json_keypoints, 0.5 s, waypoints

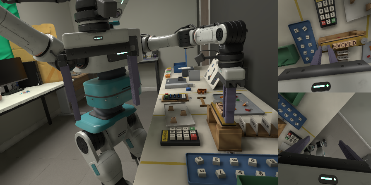R 386 -331 241, 0 -1 -100, -48 -88 1, 128. L 573 -10 111, 0 0 -100, -40 91 0, 24. Base. Camera 688 -568 378, -62 73 -29, 78 62 -12
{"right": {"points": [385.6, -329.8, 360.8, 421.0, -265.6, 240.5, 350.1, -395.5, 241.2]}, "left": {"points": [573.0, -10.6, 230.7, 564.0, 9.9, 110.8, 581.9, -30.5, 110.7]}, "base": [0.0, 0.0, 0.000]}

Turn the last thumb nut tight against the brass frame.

{"right": {"points": [386.4, -329.5, 360.9, 421.8, -265.3, 240.5, 350.8, -395.2, 241.3]}, "left": {"points": [572.7, -10.3, 230.9, 588.0, 15.2, 111.0, 557.9, -35.8, 110.9]}}
